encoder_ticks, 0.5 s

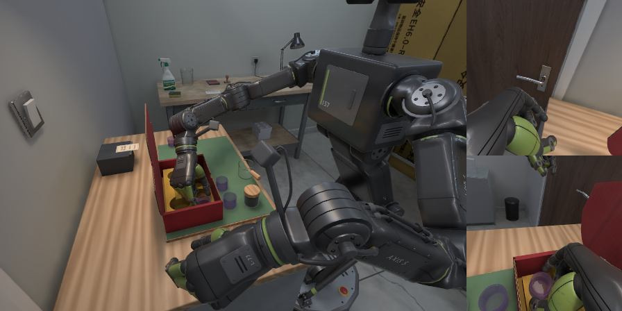R joints 69 10 -69 58 95 -61 -10, 551 73 60, -34 25 -91, 59 81 0, 28, tips 15 17 124, 15 77 125, 6 43 70, -10 42 61, -22 40 55. L joints 39 44 -12 93 55 -64 58, 620 311 184, 35 -66 -67, -88 -47 0, 14, tips 15 -26 124, 15 -67 125, 6 -44 75, -10 -40 66, -21 -39 59. Torso joints 450. Base. Camera 622 529 502, -27 -79 -54, -95 32 2
2838,2164,1263,2705,3125,1359,1933,28,15,17,124,15,77,125,6,43,70,-10,42,61,-22,40,55,2486,2550,1913,3107,2670,1319,2707,14,15,-26,124,15,-67,125,6,-44,75,-10,-40,66,-21,-39,59,450,0,0,2048

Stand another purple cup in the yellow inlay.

2890,2302,1265,2898,3128,1316,2042,29,15,16,124,15,78,125,6,43,74,-10,42,64,-22,40,58,2486,2550,1913,3108,2669,1319,2707,15,15,-27,125,15,-68,125,6,-44,75,-10,-40,66,-21,-39,59,450,0,0,2048
